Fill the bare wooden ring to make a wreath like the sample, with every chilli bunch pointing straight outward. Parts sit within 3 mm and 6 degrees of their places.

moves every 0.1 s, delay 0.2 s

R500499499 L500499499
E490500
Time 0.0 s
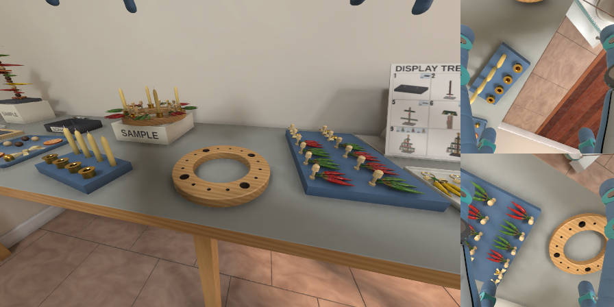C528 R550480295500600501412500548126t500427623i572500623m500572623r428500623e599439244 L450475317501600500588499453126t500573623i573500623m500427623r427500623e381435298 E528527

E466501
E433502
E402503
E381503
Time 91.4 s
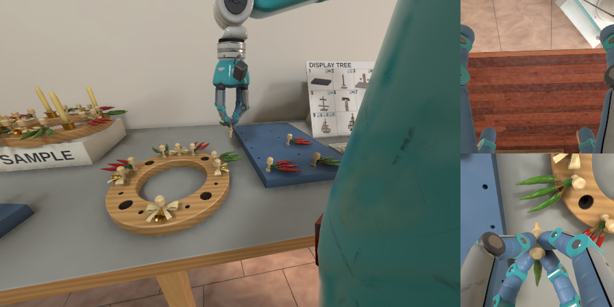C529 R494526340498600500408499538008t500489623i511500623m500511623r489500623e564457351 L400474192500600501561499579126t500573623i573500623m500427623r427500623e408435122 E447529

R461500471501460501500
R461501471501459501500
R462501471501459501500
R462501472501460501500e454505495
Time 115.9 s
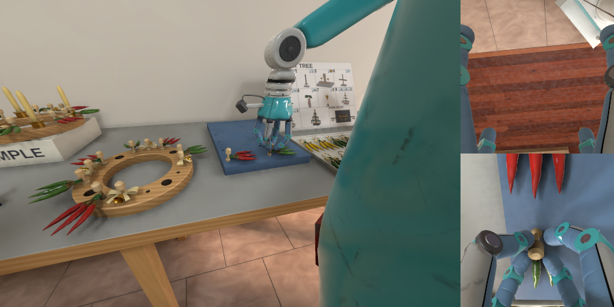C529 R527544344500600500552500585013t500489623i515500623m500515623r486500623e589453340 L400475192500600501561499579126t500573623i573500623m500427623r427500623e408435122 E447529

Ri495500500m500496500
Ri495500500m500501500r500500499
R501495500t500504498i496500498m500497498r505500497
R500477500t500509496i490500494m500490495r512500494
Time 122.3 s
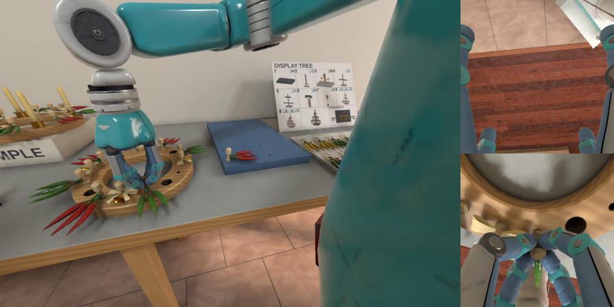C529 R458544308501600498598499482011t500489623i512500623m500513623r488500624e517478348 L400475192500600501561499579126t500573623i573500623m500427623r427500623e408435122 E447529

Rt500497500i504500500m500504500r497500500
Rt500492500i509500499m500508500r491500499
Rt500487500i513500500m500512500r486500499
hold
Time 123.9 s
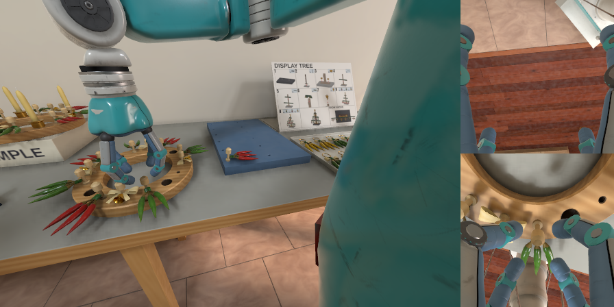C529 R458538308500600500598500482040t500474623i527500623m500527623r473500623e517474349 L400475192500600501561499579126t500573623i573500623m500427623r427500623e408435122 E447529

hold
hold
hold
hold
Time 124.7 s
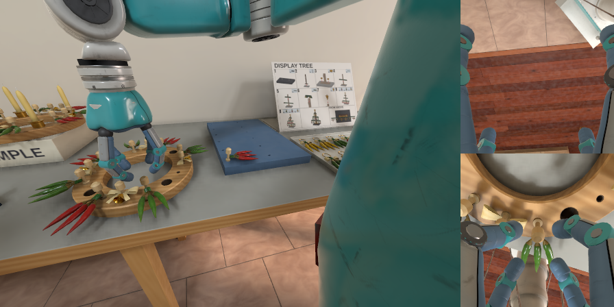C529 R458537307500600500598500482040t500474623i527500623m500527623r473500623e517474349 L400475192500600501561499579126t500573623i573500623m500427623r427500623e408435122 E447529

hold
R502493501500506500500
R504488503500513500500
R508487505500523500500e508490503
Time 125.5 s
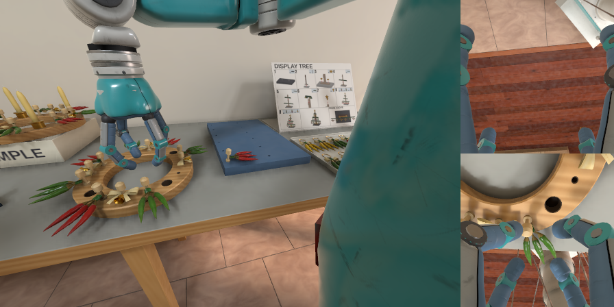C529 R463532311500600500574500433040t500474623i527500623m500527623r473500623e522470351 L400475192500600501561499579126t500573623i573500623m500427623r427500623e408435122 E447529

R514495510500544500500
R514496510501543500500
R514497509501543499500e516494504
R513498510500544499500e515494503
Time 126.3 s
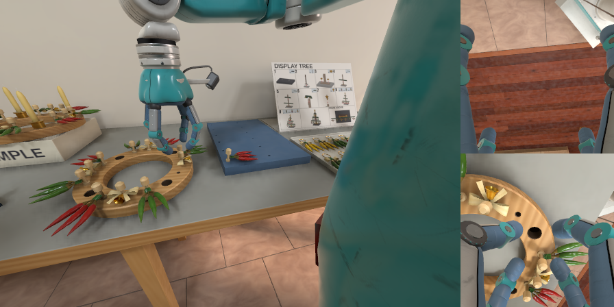C529 R475530320500600500453500412040t500474623i527500623m500527623r473500623e537467354 L400475192500600501561499579126t500573623i573500623m500427623r427500623e408435122 E447529

R513499510500544499500
R513499510500543499500
R514499510501543500500e517493500
R514499509501544500500
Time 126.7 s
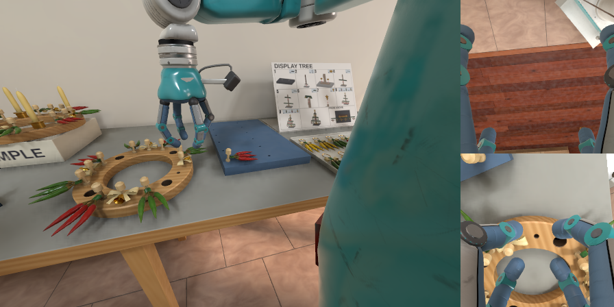C529 R480530324500600500413500451040t500474623i527500623m500527623r473500623e544467354 L400475192500600501561499579126t500573623i573500623m500427623r427500623e408435122 E447529

R513499509500544500500
R513499510500544500500
R514500510500544500500
R514501509500543500500
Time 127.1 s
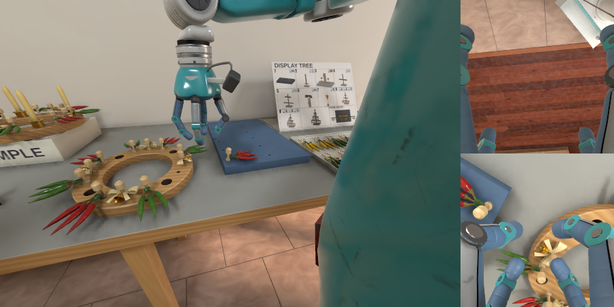C529 R486530328500600500403500524040t500474623i527500623m500527623r473500623e552464354 L400474192500600501561499579126t500573623i573500623m500427623r427500623e408435122 E447529

R514501509500543500500
R513502510500544499500
R513503510500544499500
R513503509500542500500e515495497
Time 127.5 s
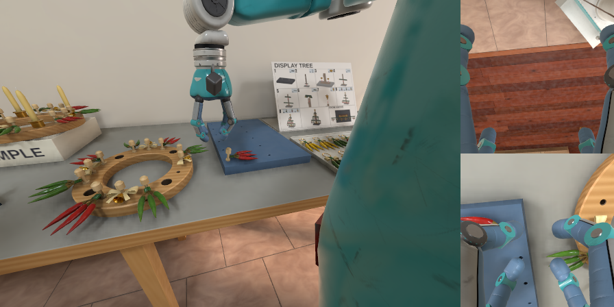C529 R492531333500600500438500578040t500474623i527500623m500527623r473500623e559463353 L400474192500600501561499579126t500573623i573500623m500427623r427500623e408435122 E447529

R513504508501539500500e513494497
R511506507501534500500
R508508506500527500500
R506508504500519500500
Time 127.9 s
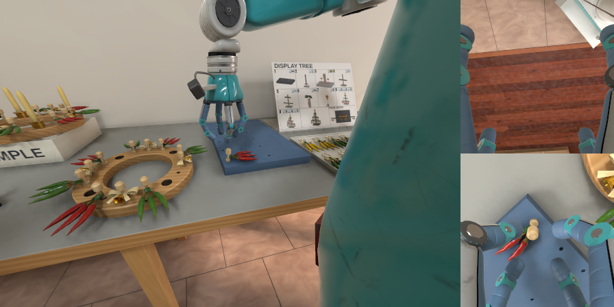C529 R497534336500600500488500599040t500474623i527500623m500527623r473500623e565462352 L400475192500600501561499579126t500573623i573500623m500427623r427500623e408435122 E447529

R504508502500511500500
R502505500500505500500
hold
hold
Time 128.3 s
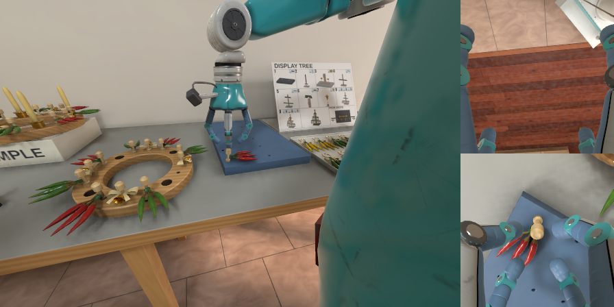C529 R498537337500600500503500600040t500474623i527500623m500527623r473500623e566463352 L400475192500600501561499579126t500573623i573500623m500427623r427500623e408435122 E447529

hold
R500503500500500500500t500504501i495500500m500496501r504500501
R500508499
R500511499t500505500i495500500m500496500r505500500
R500512499t500506500i494500500m500494500r506500500
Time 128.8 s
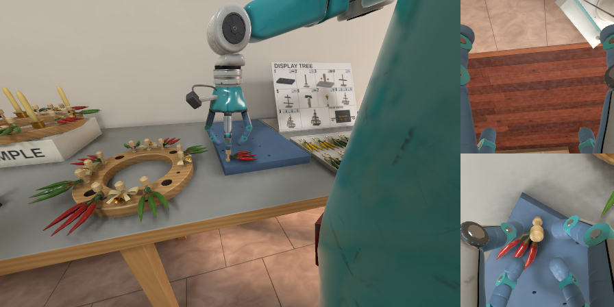C529 R498540337500600500503500600034t500477624i523500623m500524624r476500624e566464352 L400475192500600501561499579126t500573623i573500623m500427623r427500623e408435122 E447529

R500510500t500506500i495500500m500494500r506500500
R501506500t500505500i494500500m500495500r506500500
R501502500t500506500i494500500m500494500r506500500
Rt500506500i494500500m500494500r506500500
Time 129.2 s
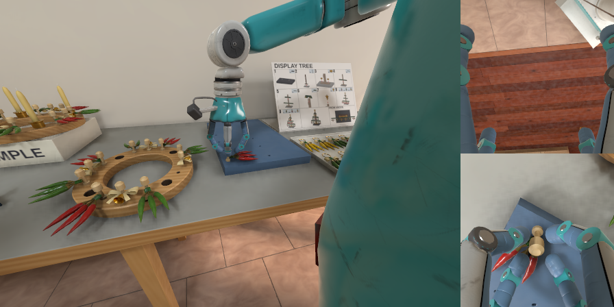C529 R498544337500600500503500600021t500484623i517500624m500518624r483500624e565466353 L400475192500600501561499579126t500573623i573500623m500427623r427500623e408435122 E447529

Rt500506500i494500500m500494500r506500500
Rt500506499i494500499m500494499r506500499
Rt500501499m500494499r507500499
Rt500503498i495500498m500495498r504500498
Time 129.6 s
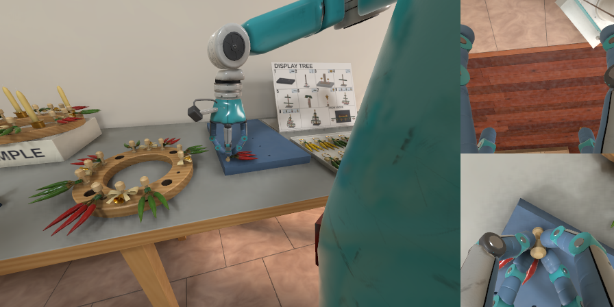C529 R498544337500600500503500600011t500489624i512500624m500513624r488500624e565466353 L400475192500600501561499579126t500573623i573500623m500427623r427500623e408435122 E447529

Rt500508496i489500494m500489494r511500494
Rt500513493i483500490m500483490r516500490
R500498499t500510495i485500492m500486492r513500492
R500491500
R500480500m500487493
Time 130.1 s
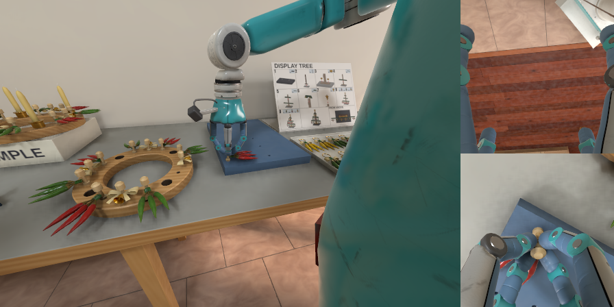C529 R498544337500600500503500600008t500490623i511500623m500512623r489500623e565466353 L400475192500600501561499579126t500573623i573500623m500427623r427500623e408435122 E447529

R499467499500501500500
R493460496500503500500
R476470488501510499500
R459487480501517499500e452506508
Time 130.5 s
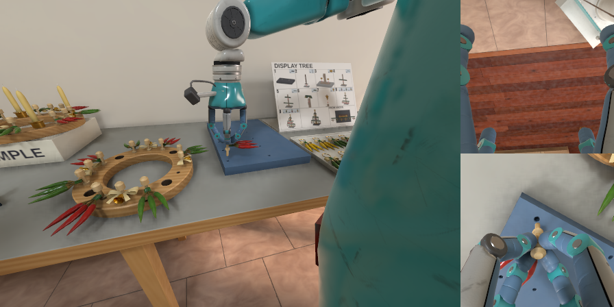C529 R497532337500600500505500600008t500490623i511500623m500512623r489500623e566461352 L400475192500600501561499579126t500573623i573500623m500427623r427500623e408435122 E447529

R453501478501519499500
R456508479501519499500
R464511481502516499500
R473512486502512499500
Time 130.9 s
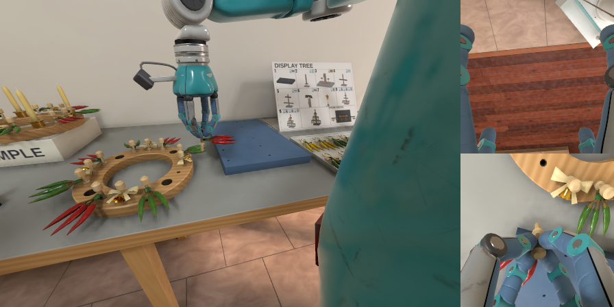C529 R478530328502600501531498595008t500490623i511500623m500512623r489500623e544466354 L400475192500600501561499579126t500573623i573500623m500427623r427500623e408435122 E447529

R482511491501508500500
R491510495500504501500
R497505497
R500501499
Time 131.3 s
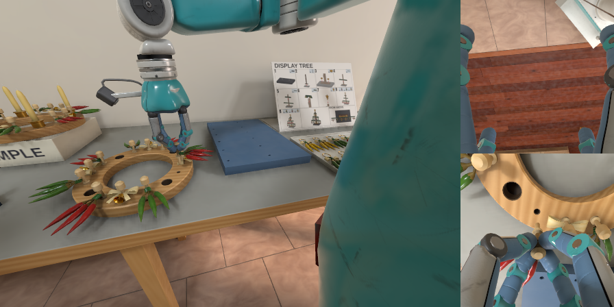C529 R470536324503600503543496590008t500490623i511500623m500512623r489500623e532471353 L400475192500600501561499579126t500573623i573500623m500427623r427500623e408435122 E447529

hold
hold
R500502500501500501500
R500506500501500502500
R500508499
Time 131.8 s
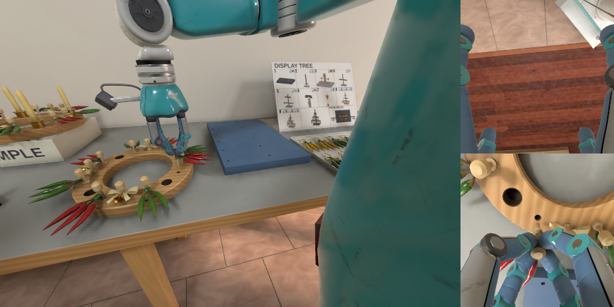C529 R469537324502600503543496590008t500490623i511500623m500512623r489500623e532471353 L400475192500600501561499579126t500573623i573500623m500427623r427500623e408435122 E447529

R501508500500500501500
R501508499
R501509499
R500508500
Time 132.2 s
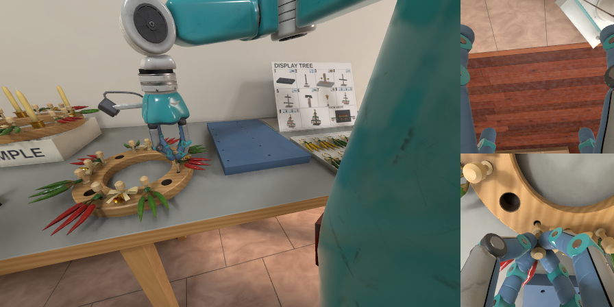C529 R469540324500600503543497590008t500490623i511500623m500512623r489500623e533473353 L400475192500600501561499579126t500573623i573500623m500427623r427500623e408435122 E447529

R500506500
hold
R501500499
hold
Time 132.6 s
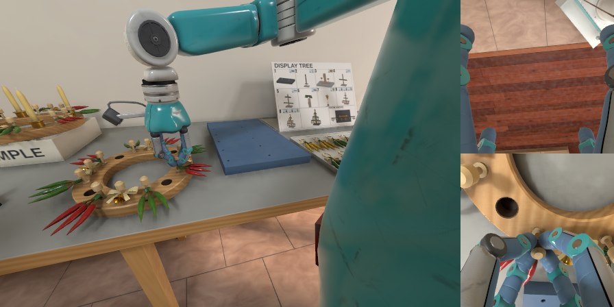C529 R469544324500600503543497590008t500490623i511500623m500512623r489500623e532475353 L400475192500600501561499579126t500573623i573500623m500427623r427500623e408435122 E447529

Ri486499492r512499493
R500499500t500507497i489499495m500490495r509499496
Rt500502499i496500499m500496499r503500499
Rt500499500i501500500m500501500r499500500
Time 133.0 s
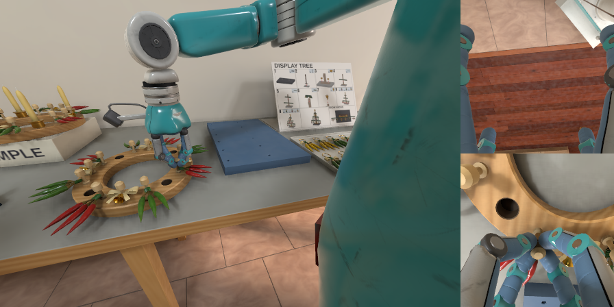C529 R469544323500600503543497590008t500490623i511500623m500512623r489500623e532475353 L400475192500600501561499579126t500573623i573500623m500427623r427500623e408435122 E447529

Rt500498500i502500500m500502500r498500500
Rt500497499i503500499m500503499r497500499
Rt500496499i504500499m500504499r496500499
Rt500488500i511500500m500511500r489500500
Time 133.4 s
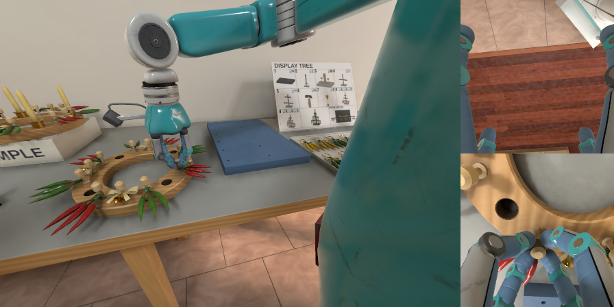C529 R469544324500600503543497590013t500488623i514500624m500514623r487500623e532475353 L400475192500600501561499579126t500573623i573500623m500427623r427500623e408435122 E447529

Rt500487500i512500500m500512500r487500500
hold
hold
hold
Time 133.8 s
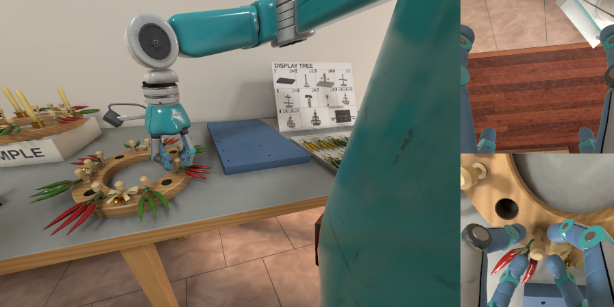C529 R469544324500600503543497590036t500475623i524500623m500525623r476500623e532475353 L400475192500600501561499579126t500573623i573500623m500427623r427500623e408435122 E447529

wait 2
R501498500
R501497500
R500494500
R500491499
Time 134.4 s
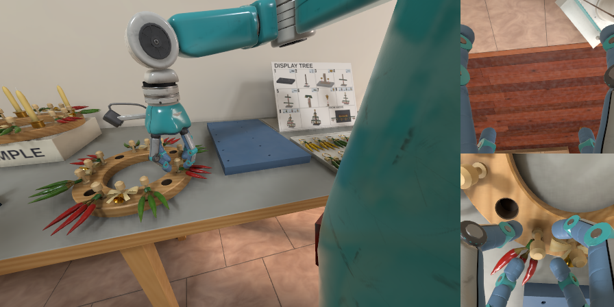C529 R469544324500600503543497590040t500473623i526500623m500527623r473500623e532475353 L400475192500600501561499579126t500573623i573500623m500427623r427500623e408435122 E447529

R500487500498500500500
R501485500497500500500
R501487500498500500500e503490501
R501491500
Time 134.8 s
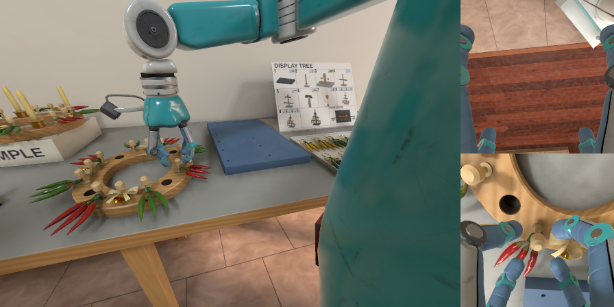C529 R469538323500600501543500590040t500473623i526500623m500527623r473500623e533473353 L400474192500600501561499579126t500573623i573500623m500427623r427500623e408435122 E447529

R500495500
hold
hold
hold
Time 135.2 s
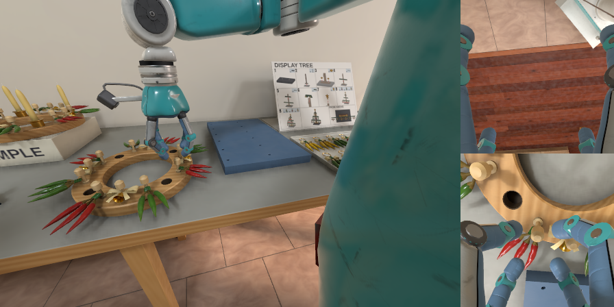C529 R469537324500600500543500590040t500473623i526500623m500527623r473500623e533470353 L400474192500600501561499579126t500573623i573500623m500427623r427500623e408435122 E447529

R502490500 Lt500492500i491500500m500509500r509500500
R504481501500499500500 Lt500488500i488500500m500512500r512500500
R510470504500497500500 Lt500489500i489500500m500511500r511500500
R517461506500494500500 Lt500491499i490500499m500510499r510500499
R524455509500492500500 Lt500494500i489500500m500511500r511500500
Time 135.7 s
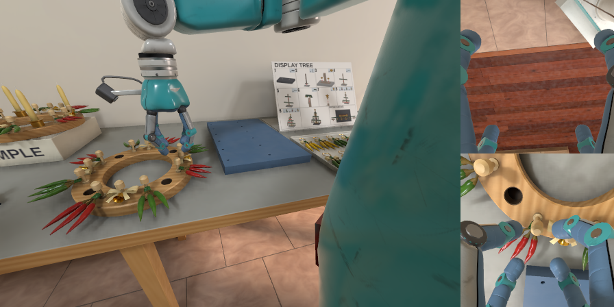C529 R471529324500600500541500591040t500473623i526500623m500527623r473500623e536467354 L400474192500600501561499579110t500562623i562500624m500439624r438500624e408435122 E447529

R529453511500490500500 Lt500495500i489500500m500511500r511500500
R530455512500490500500 Lt500495500i488500500m500512500r512500500
R528459511500490500500 Lt500493500i488500500m500512500r512500500
R524466509500492499500 Lt500492500i488500500m500512500r512500500
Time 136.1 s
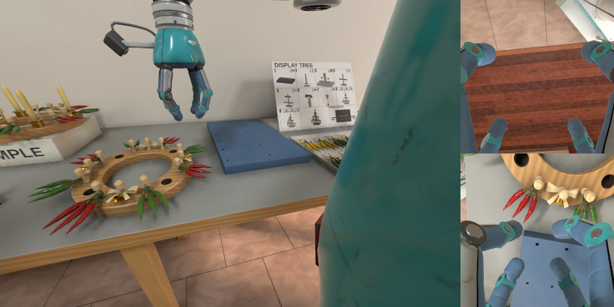C529 R481512328500600500530500595040t500473623i526500623m500527623r473500623e551456353 L400474192500600501561499579092t500555623i551500623m500449623r449500623e408435122 E447529

R519472508500494499500 Lt500492500i488500500m500512500r512500500
R513480506499495500500 Lt500492500i488500500m500512500r512500500
R509487503499497500500 Lt500491500i488500500m500512500r512500500
R505493501 Lt500488500i494500500m500506500r506500500
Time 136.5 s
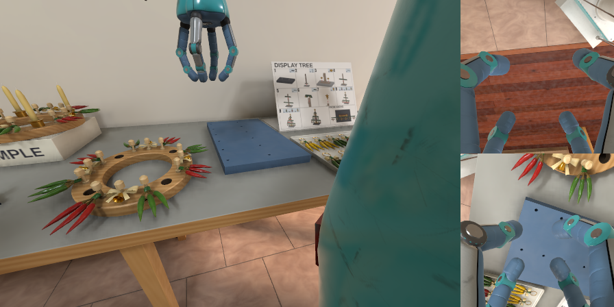C529 R490499332500600500519500598040t500473623i526500623m500527623r473500623e561451351 L400474192500600501561499579069t500546623i537500623m500463623r463500623e408435122 E447529

Lt500488500i495500500m500505500r505500500
Lt500491500i499500500m500501500r501500500
R500499500 Lt500494498i488500496m500512496r512500496
Lt500497500i499500500m500501500r501500500
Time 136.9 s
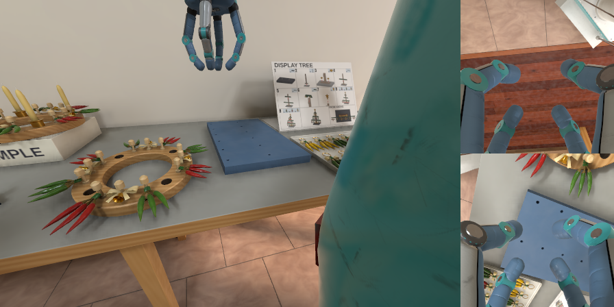C529 R492496333500600500517500599040t500473623i526500623m500527623r473500623e562450350 L400474192500600501561499579045t500531623i528500623m500472623r472500623e408435122 E447529

Lt500494499i493500498m500507498r507500498
L501498499t500488496i486500494m500514494r514500494
Lt500499500i504500501m500496501r496500501
hold
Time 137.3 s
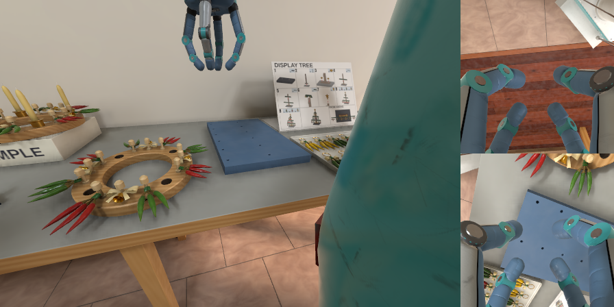C529 R492496333500600500517500598040t500473623i526500623m500527623r473500623e562450350 L400474192500600501561499579028t500523622i519500621m500481621r481500621e408435122 E447529

hold
Lt500503501 E506500
E524500
E551500
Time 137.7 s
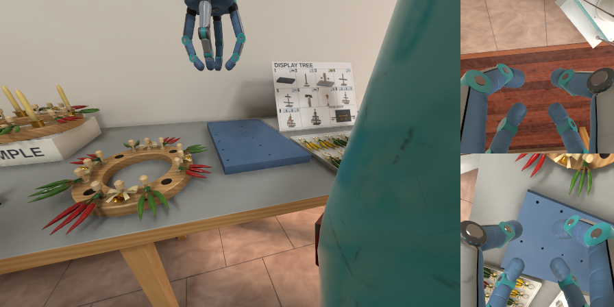C529 R492496333500600500517500598040t500473623i526500623m500527623r473500623e562450350 L400474192500600501561499579038t500526623i526500623m500474623r474500623e408435122 E447529

E582500
E611500
E635500
E652500
